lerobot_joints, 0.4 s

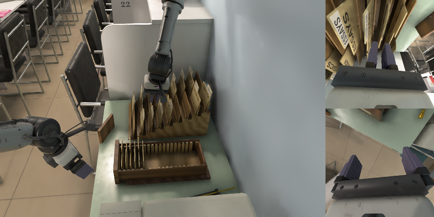R joints 56 17 -126 100 30 -38 30, 275 11 197, 2 39 -92, 100 -5 0, 94. L joints 24 69 -93 104 48 -48 14, 169 420 174, -21 4 -98, -63 -77 10, 14. Torso joints 683. Base. Camera 800 -163 780, -56 56 -61, 70 71 1
{"right_j1.pos": 56.4, "right_j2.pos": 16.7, "right_j3.pos": -125.6, "right_j4.pos": 100.1, "right_j5.pos": 30.3, "right_j6.pos": -38.4, "right_j7.pos": 29.5, "right_grip.pos": 100, "left_j1.pos": 24.1, "left_j2.pos": 68.9, "left_j3.pos": -93.2, "left_j4.pos": 103.8, "left_j5.pos": 47.6, "left_j6.pos": -48.1, "left_j7.pos": 14.0, "left_grip.pos": 15, "t1.pos": 682.7, "forward.pos": 0.0, "left.pos": 0.0, "turn_left.pos": 0.0}

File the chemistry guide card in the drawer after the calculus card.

{"right_j1.pos": 56.4, "right_j2.pos": 16.8, "right_j3.pos": -125.6, "right_j4.pos": 100.1, "right_j5.pos": 30.3, "right_j6.pos": -38.4, "right_j7.pos": 29.6, "right_grip.pos": 100, "left_j1.pos": 20.7, "left_j2.pos": 77.1, "left_j3.pos": -95.7, "left_j4.pos": 100.4, "left_j5.pos": 55.4, "left_j6.pos": -40.7, "left_j7.pos": 2.3, "left_grip.pos": 15, "t1.pos": 682.7, "forward.pos": 0.0, "left.pos": -0.1, "turn_left.pos": 0.0}
